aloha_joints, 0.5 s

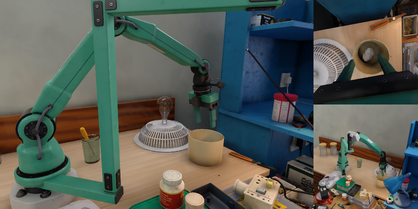R joints 49 33 84 53 172, 369 -429 150, 12 -14 -98, -66 -75 3, 67. Camera -397 -440 396, 94 26 -23, 27 -96 0
[0.862, 0.570, 1.460, 0.927, 3.000, 0.61]

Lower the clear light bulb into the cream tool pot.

[0.692, 0.193, 1.795, 0.646, 3.001, 0.74]
